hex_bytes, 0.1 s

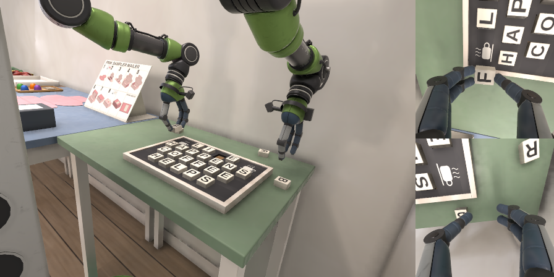R 245 218 586, 3 100 4, 61 -5 79, 43, tips 0 -30 145, 12 29 147, -12 29 146. L -94 218 752, 11 99 7, -60 13 -79, 32, tips 0 24 145, 12 -24 146, -12 -24 146. Base. Camera 296, 3 32 95, 100 -9 0

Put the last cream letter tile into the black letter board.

7B0824803800800800A9080080080080080080080080080094E7EE82B7E681A7F0DE5800800800800800800800800800800800800
